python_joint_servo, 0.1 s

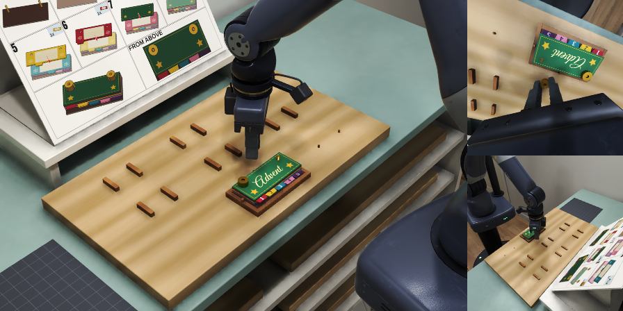R joints -21 37 98 0 44 -27, 447 145 67, 0 0 -100, -74 68 0, 17. Torso joints 539. Camera -330 701 843, 64 -43 -64, -57 -82 -2
arm.servo_j([-0.359, 0.654, 1.712, -0.001, 0.771, -0.467])
arm.gripper.move(0.017)
torso.move(0.539)

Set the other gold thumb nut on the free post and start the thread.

arm.servo_j([-0.359, 0.626, 1.716, -0.012, 0.794, -0.887])
arm.gripper.move(0.013)
